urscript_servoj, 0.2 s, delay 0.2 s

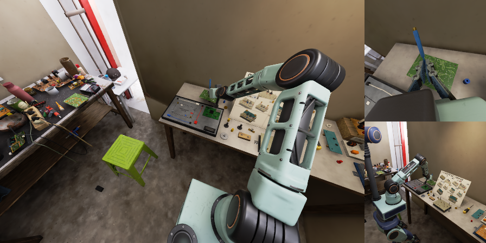R joints 6 54 27 96 -3 -16 -25, 730 233 869, 69 39 -61, 48 -87 -1, 3. Torso joints 335. Base. Camera -12 162 1462, 56 22 -80, 37 -93 0
servoj([0.1031, 0.9490, 0.4715, 1.6710, -0.0498, -0.2711, -0.4336])
rq_move(249)
set_torso([0.335])
set_base([0.000, 0.000, 0.0000])

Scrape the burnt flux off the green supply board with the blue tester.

servoj([0.0811, 0.9378, 0.4531, 1.6394, -0.0338, -0.2168, -0.4272])
rq_move(255)
